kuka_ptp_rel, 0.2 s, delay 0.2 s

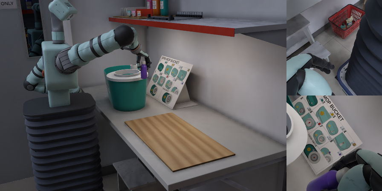R joints 106 67 -88 123 94 -73 90, 450 -110 1144, 0 0 -100, 95 30 0, 29, tips 13 18 104, 18 60 105, 3 60 105. L joints -42 23 -2 125 72 -88 24, 87 243 770, -54 -35 -77, -84 22 49, 81, tips 13 10 103, 18 -89 104, 3 -90 105. Torso joints 317. Base. Camera -94 -1700 1501, 30 91 -29, 94 -33 -5

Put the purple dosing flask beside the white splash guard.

R: PTP_REL {A1 1.07, A2 -7.98, A3 1.27, A4 -6.57, A5 1.44, A6 0.26, A7 -2.61}
R: GRIP(14.6)
